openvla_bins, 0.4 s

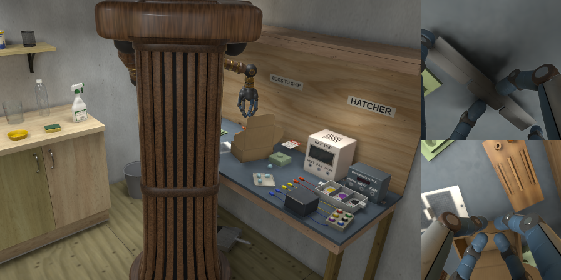R 235 -168 2315, -3 91 42, 83 25 -49, 22, tips 0 -21 179, 21 0 179, 0 21 179, -20 0 179. L -134 -75 2494, -3 91 42, -58 33 -75, 27, tips 0 23 163, 116 0 177, 0 -23 163, -123 0 175. Base. Camera 1858, 3 -91 -42

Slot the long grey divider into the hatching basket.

128 128 128 128 128 128 28 128 128 128 128 128 128 128 128 128 128 128 128 129 102 116 128 128 128 17 128 128 128 128 128 128 128 128 128 128 128 128 128 128 128
